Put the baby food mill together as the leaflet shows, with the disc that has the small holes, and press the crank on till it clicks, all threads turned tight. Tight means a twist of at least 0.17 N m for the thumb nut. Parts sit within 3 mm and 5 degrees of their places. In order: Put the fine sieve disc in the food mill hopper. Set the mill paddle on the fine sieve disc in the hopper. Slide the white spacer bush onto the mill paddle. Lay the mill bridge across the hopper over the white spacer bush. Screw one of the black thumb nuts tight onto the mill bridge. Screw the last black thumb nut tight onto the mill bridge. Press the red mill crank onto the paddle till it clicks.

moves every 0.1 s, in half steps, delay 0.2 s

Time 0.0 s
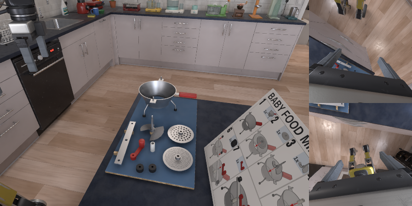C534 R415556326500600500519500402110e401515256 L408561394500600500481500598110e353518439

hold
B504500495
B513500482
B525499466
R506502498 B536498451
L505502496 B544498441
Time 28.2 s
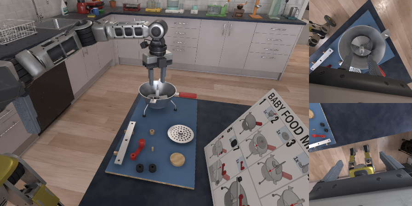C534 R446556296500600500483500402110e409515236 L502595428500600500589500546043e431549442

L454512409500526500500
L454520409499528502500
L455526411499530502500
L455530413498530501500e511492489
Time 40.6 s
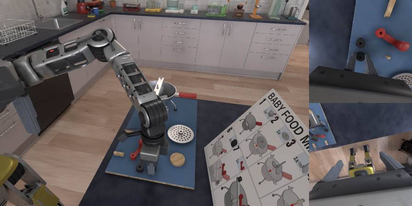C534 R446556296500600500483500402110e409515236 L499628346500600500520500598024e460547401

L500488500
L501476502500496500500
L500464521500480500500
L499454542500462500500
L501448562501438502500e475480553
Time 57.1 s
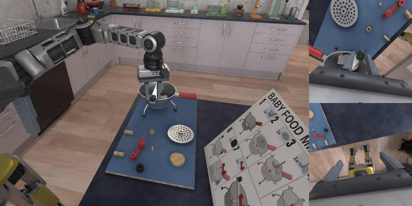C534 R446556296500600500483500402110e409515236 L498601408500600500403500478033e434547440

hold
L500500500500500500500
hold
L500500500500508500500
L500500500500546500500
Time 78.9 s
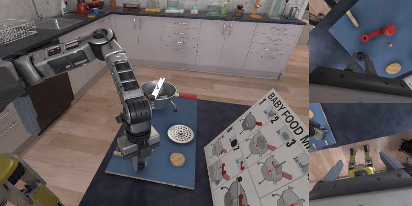C534 R446556296500600500483500402110e409515236 L490624347500600500586500551024e458548408

L515436577500418500500e465474553
L518446586500408500500e461480554
L518458586501404502500e462486550
L518464586501402502500e465492545
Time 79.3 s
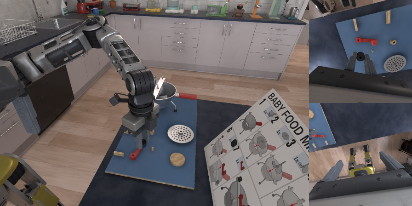C534 R446556296500600500483500402110e409515236 L492609358501600500552500586024e451541417

L517470584500402500500e469508546
L517474583500402500500
L516478581500402500500
L516480579502400499500e479516531
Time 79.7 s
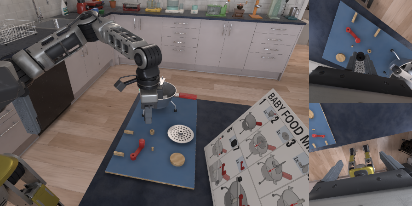C534 R446556296500600500483500402110e409515236 L495601377500600500480500598024e443540427

L516482579502400499500e482514526
L516484581501402502500e481508522
L517484583500402500500e482502517
L517486583502402499500e484506517
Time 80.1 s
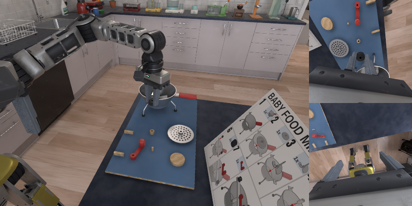C534 R446556296500600500483500402110e409515236 L499596395500600500418500558024e438543434

L517486584502402499500e490514515
L518488586500402500500
L519490590500402500500
L520490596502402499500
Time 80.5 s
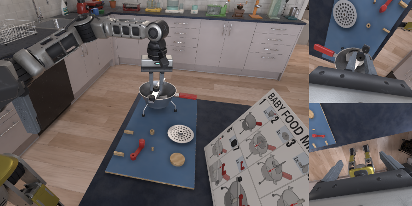C534 R446556296500600500483500402110e409515236 L502593414500600500401500487024e434544438

L520494600502408499500
L520496602502414499500e515498487
L519500592502428499500e521496480
L516504574502450499500
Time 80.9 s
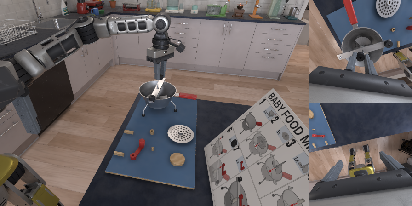C534 R446556296500600500483500402110e409515236 L506591435500600499435500424024e435546439

L512506551502470499500
L507504525502484499500
L505502509
L502500501500500500500
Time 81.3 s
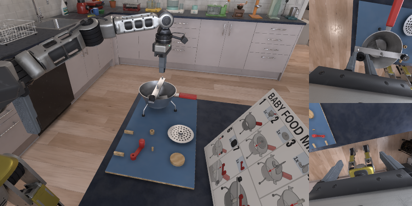C534 R446556296500600500483500402110e409515236 L509592451500600500472500404024e440546434

L500500500
hold
hold
hold
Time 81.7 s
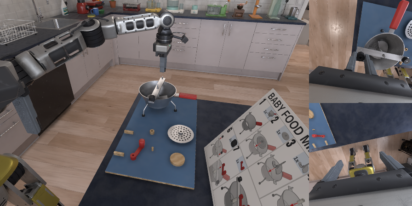C534 R446556296500600500483500402110e409515236 L509592453500600500475500403024e440547434

L500524500
L500544500
L500540500
L500522500
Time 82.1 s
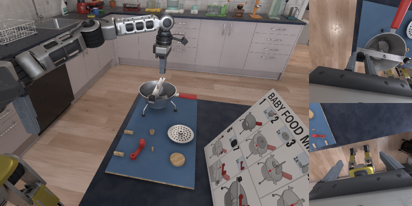C534 R446556296500600500483500402110e409515236 L509595453500600500474500403024e440548434

L500508500
hold
hold
L500508500
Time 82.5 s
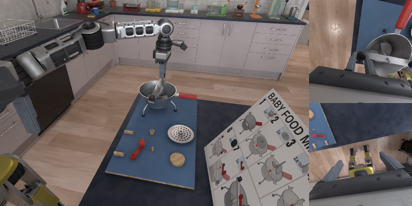C534 R446556296500600500483500402110e409515236 L509599453500600500474500403024e439550436

L500514500500508500500
L500512500500546500500
L500506500500586500500
L500504500500606500500
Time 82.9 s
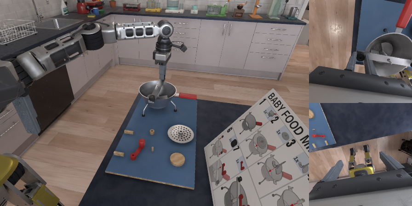C534 R446556296500600500483500402110e409515236 L509601453500600500468500405024e439550436

L500504500500612500500
L500504500500612500500
L500504500500612500500
L499504498500612500500e499498502
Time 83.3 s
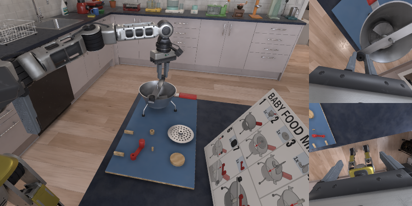C534 R446556296500600500483500402110e409515236 L509601453500600500410500456024e439552437

L499502498500612500500
L499502498500612500500
L500502500500612500500
L500502500500612500500
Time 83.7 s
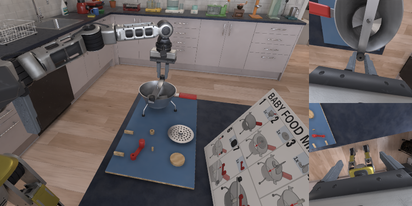C534 R446556296500600500483500402110e409515236 L509601453500600500404500527024e439552437

L500502500500612500500e500498500
L500502500500610500500
L500502500500610500500
L500502500500610500500
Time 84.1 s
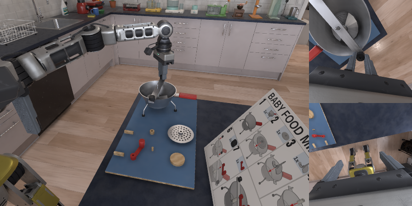C534 R446556296500600500483500402110e409515236 L509601453500600500466500594024e439553437

L500502500500610500500
L500502500500610500500e500500500
L500502500500610500500
L500502500500612500500
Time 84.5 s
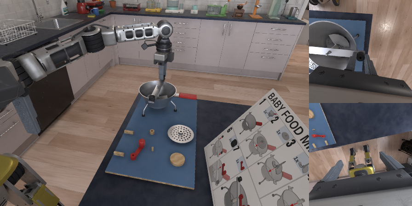C534 R446556296500600500483500402110e409515236 L509601453500600500546500589024e439554437

L500502500500612500500e500498500
L500502500500610500500
L500502500500610500500
L500504500500610500500
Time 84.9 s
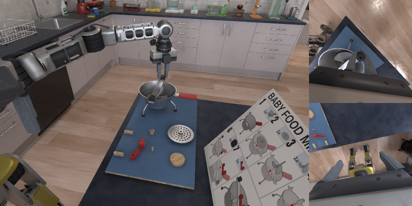C534 R446556296500600500483500402110e409515236 L509601453500600500597500525024e439554437

L500504500500610500500
L500504500500610500500e500498500
L500504500500602500500
L500504500500564500500
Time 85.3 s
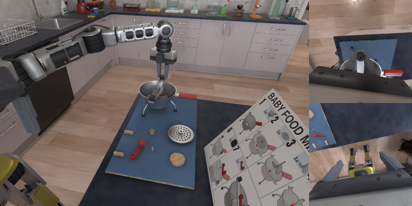C534 R446556296500600500483500402110e409515236 L509601453500600500584500445024e439554437

L500502500500524500500
hold
hold
hold
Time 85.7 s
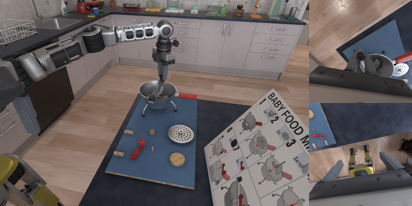C534 R446556296500600500483500402110e409515236 L509601453500600500556500417024e439554437

L500504500500498500510
hold
hold
L500498500
L500498500500474500500
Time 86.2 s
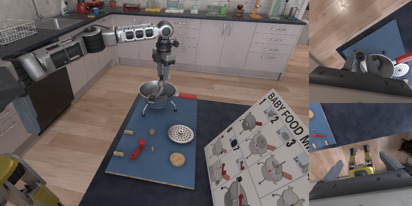C534 R446556296500600500483500402110e409515236 L509602453500600500556500417034e439554437

L500498500500430500500
L500498500500400500500
L500498500500392500500e498492499
L500498500500390500500
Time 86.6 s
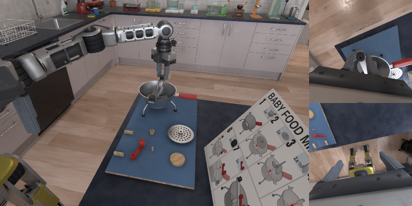C534 R446556296500600500483500402110e409515236 L509601453500600500575500433034e439554437

L499496498500390500500
L500498500500390500500
L500500500500388500500
L500500500500388500500e498492499
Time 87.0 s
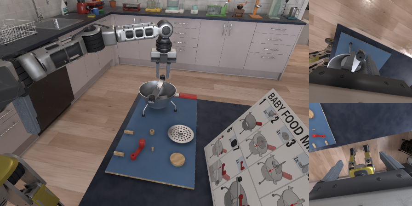C534 R446556296500600500483500402110e409515236 L509601452500600500600500510034e439554437

L500500500500390500500
L500498500500390500500
L500502500500390500500
L500502500500390500500
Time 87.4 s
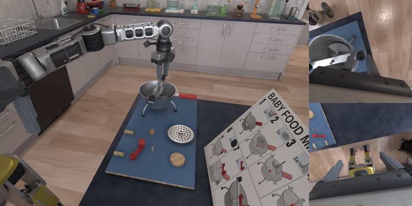C534 R446556296500600500483500402110e409515236 L509601453500600500559500581034e439553437

L500500500498388501500e499496498
L498498501498388501500
L500498500500390500500
L500502500500390500500
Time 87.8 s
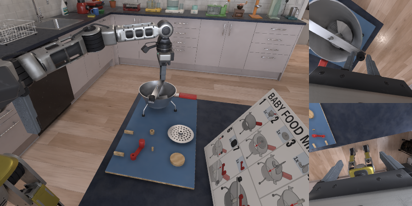C534 R446556296500600500483500402110e409515236 L509601453500600500479500598034e439553437

L500502500500390500500e499492498
L500500500500390500500
L500498500500388500500
L500500500500388500500
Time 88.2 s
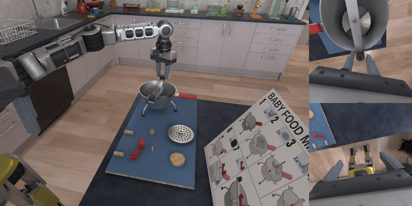C534 R446556296500600500483500402110e409515236 L509601453500600500414500551034e439552437

L500500500500390500500
L500500500500390500500
L500500500500390500500e499494498
L500500500500414500500
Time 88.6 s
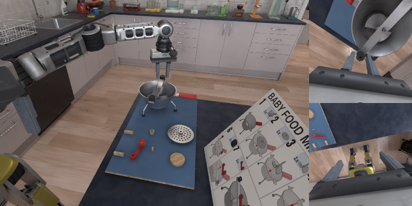C534 R446556296500600500483500402110e409515236 L509601453500600500405500469034e439552437

L500498500500458500500
L500500500
hold
hold
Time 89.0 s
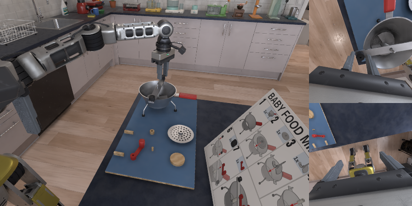C534 R446556296500600500483500402110e409515236 L509601453500600500438500422034e439551437

L500500500500500500466
hold
hold
hold
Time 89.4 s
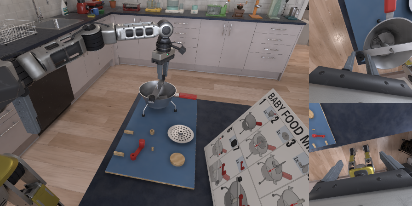C534 R446556296500600500483500402110e409515236 L509601453500600500439500421024e439552437

L500500500500526500500
L500500500500570500500
L500500500500600500500
L500500500500610500500e498498501
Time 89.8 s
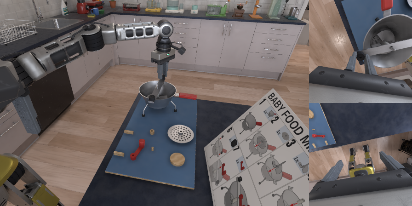C534 R446556296500600500483500402110e409515236 L509601453500600500433500426024e439552437

L500500500500610500500
L500502500500610500500
L500502500500612500500
L500502500500612500500
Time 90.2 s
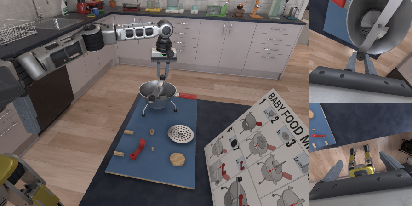C534 R446556296500600500483500402110e409515236 L509601453500600500400500505024e439552437

L500502500500610500500e498498501
L500502500500610500500
L500502500500610500500
L500502500500612500500
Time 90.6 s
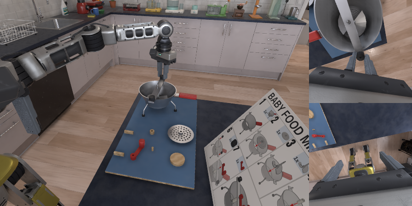C534 R446556296500600500483500402110e409515236 L509601453500600500437500578024e439553437

L500502500500612500500e500498500
L500502500500610500500
L500502500500610500500
L500502500500612500500
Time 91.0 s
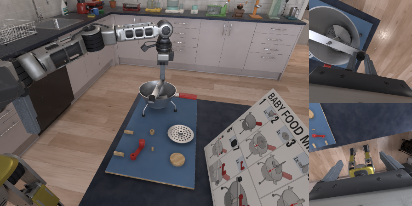C534 R446556296500600500483500402110e409515236 L509601453500600500516500599024e439553437

L500502500500610500500
L500502500500610500500e502496499
L500502500500612500500
L499502498500612500500
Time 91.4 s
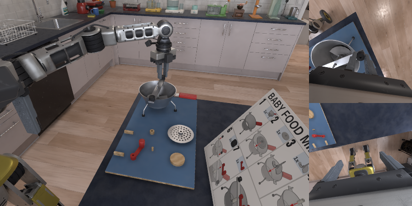C534 R446556296500600500483500402110e409515236 L509601453500600500584500554024e439554437

L499502498500610500500
L500502500500610500500
L500502500500610500500e502498499
L500502500500610500500
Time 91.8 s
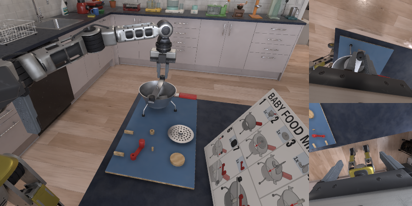C534 R446556296500600500483500402110e409515236 L509601453500600500597500474024e439554437

L499502498500586500500
L500502500500542500500
hold
hold
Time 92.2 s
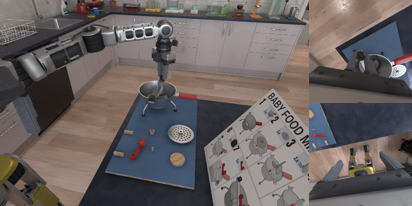C534 R446556296500600500483500402110e409515236 L509601453500600500558500418024e439554437

hold
hold
L500502500500500500510
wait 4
L500500500
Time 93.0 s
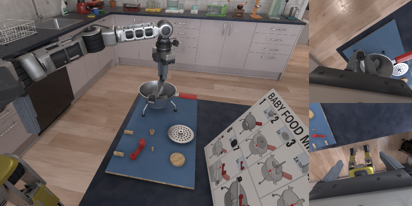C534 R446556296500600500483500402110e409515236 L509601453500600500556500417029e439554437

L500498500500474500500
L500498500500430500500
L500500500500400500500e502494499
L500502500500390500500
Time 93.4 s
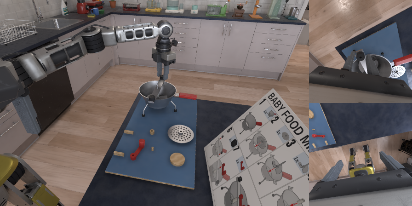C534 R446556296500600500483500402110e409515236 L509601453500600500562500422034e439554437

L501500498500390500500
L500500500500390500500
L500500500500388500500e500496500
L500500500500388500500
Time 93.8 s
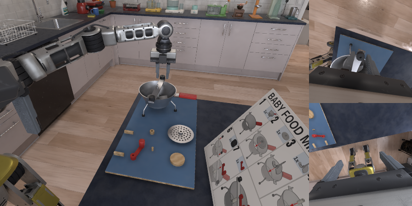C534 R446556296500600500483500402110e409515236 L509601452500600500600500499034e439554437

L500498500500390500500
L498500501500390500500
L500502500500390500500e501492498
L500502500498390501500
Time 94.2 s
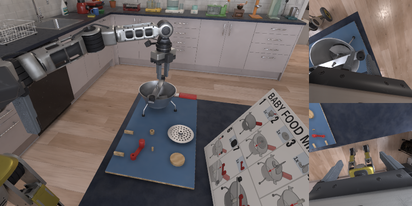C534 R446556296500600500483500402110e409515236 L509601452500600500575500567034e439554437

L500498500500388500500
L500500500500388500500
L500500500500390500500
L500500500500390500500e499494498
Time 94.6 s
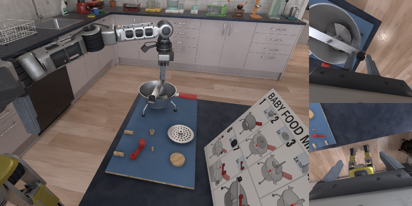C534 R446556296500600500483500402110e409515236 L509601453500600500490500599034e439553437

L500500500500390500500
L499498498500390500500
L500500500500390500500
L500502500500390500500
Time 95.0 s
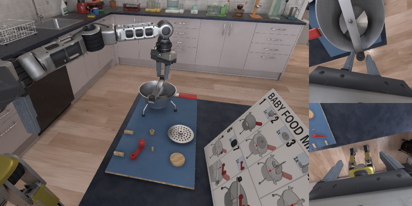C534 R446556296500600500483500402110e409515236 L509601453500600500419500559034e439552437

L500500500500388500500e498494499
L500500500499388498500
L500500500499390498500
L500500500500390500500
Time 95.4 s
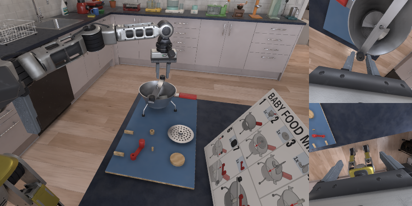C534 R446556296500600500483500402110e409515236 L509601453500600500402500479034e439552437

L500500500500414500500
L500500500500458500500e499494498
hold
hold
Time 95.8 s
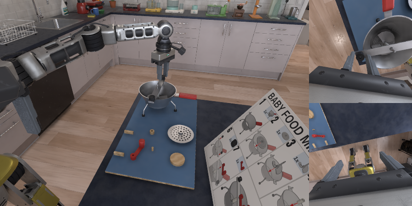C534 R446556296500600500483500402110e409515236 L509601452500600500435500424034e439552437

hold
L500500500500502500466
hold
hold
hold
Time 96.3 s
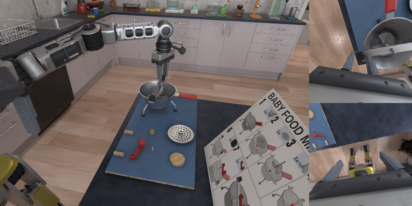C534 R446556296500600500483500402110e409515236 L509601453500600500439500421032e439551437

L499500498500508500500
L499500498500546500500
L500500500500588500500
L500500500500606500500
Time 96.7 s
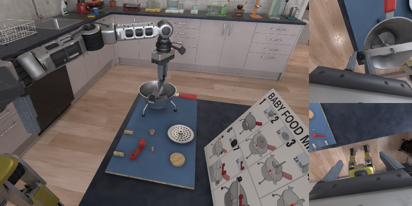C534 R446556296500600500483500402110e409515236 L509601453500600500437500423023e439552437

L500500500500610500500e500500500
L500500500500610500500
L500500500500610500500
L500500500500612500500
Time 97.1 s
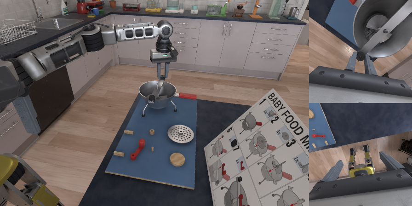C534 R446556296500600500483500402110e409515236 L509601453500600500401500485023e439552437

L500500500500612500500e498496499
L500500500500610500500
L500500500500610500500
L500500500500610500500
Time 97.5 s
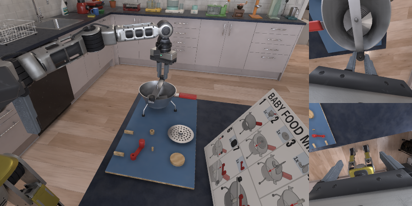C534 R446556296500600500483500402110e409515236 L509601453500600500423500564023e439553437

L499500498500612500500
L499500498500612500500e500498500
L499500498500610500500
L499500498500610500500
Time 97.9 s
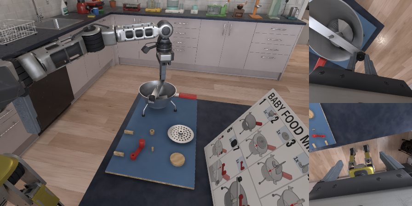C534 R446556296500600500483500402110e409515236 L509601453500600500495500600023e439554437

L500502500500612500500
L500502500500612500500e500498500
L499500498500610500500
L501500498500610500500
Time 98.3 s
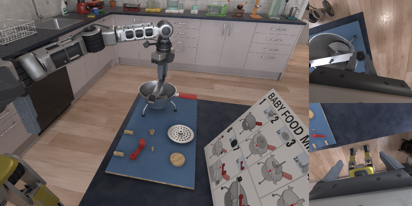C534 R446556296500600500483500402110e409515236 L509601453500600500571500570023e439554437

L499502498500612500500
L499502498500612500500
L499502498500610500500e496496501
L499502498500610500500
